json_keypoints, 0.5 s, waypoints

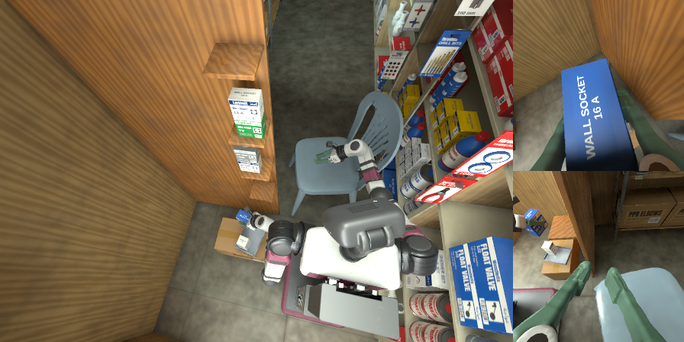R 539 104 812, -1 76 -66, 95 -19 -23, 22. L 219 453 605, 21 66 -72, 95 -31 0, 49. Camera -106 174 1888, 43 19 -88, 21 -97 -11
{"right": {"points": [540.3, 13.0, 890.2, 519.0, 107.7, 816.6, 559.4, 99.5, 806.6]}, "left": {"points": [193.3, 374.3, 691.3, 251.8, 442.7, 604.7, 186.1, 464.2, 605.0]}}

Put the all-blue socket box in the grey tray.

{"right": {"points": [540.8, 12.0, 772.6, 519.6, 106.7, 698.9, 560.0, 98.6, 689.0]}, "left": {"points": [193.6, 374.4, 573.5, 251.3, 443.0, 486.9, 187.3, 464.0, 487.1]}}
